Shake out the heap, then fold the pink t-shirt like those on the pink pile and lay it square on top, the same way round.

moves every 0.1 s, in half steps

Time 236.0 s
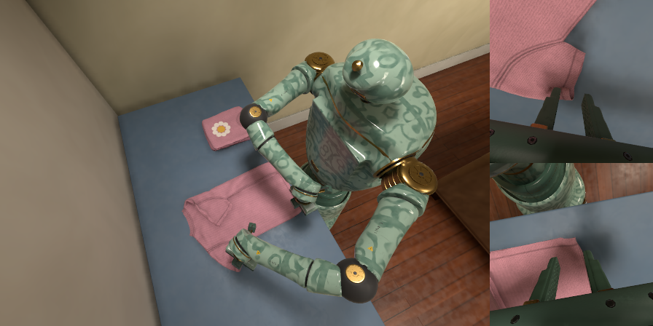C563 R555726318513599507544500410035e507653372 L494729268492599489583500444032e562648251

R502522498 L502516500
R502534496 L502526500
R502540496498500502500 L502530500
R504544496 L502532500
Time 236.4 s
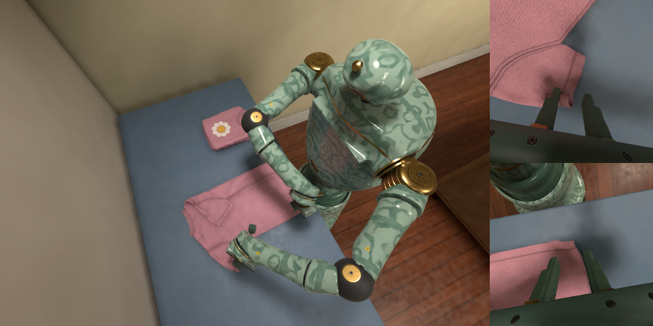C563 R555734317512599506544500410035e508657371 L494735268492599489583500444032e561651251

R504542496 L502532502
R504536496 L502528502
R502528496 L502522500498502500500
R502516498 L502512500
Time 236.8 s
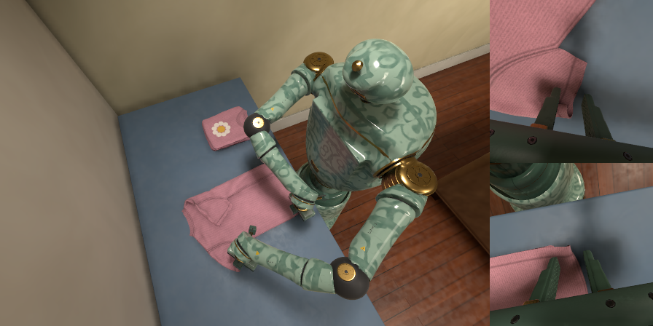C563 R556741316512599506544500410035e510662370 L494740268492599488583500444032e561655252

L502504500500500500500
Le496492502
hold
hold
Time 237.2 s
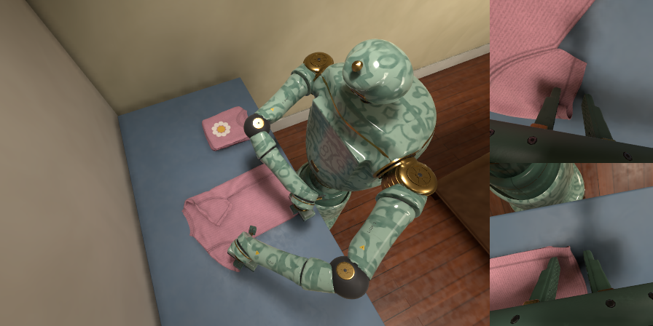C563 R556741316512599506544500410035e510663370 L494741268492599488583500444032e560654252

hold
R500504500 L500502500
R500508502 L500508500
R502508502 L500510500
R502506500 L500506500
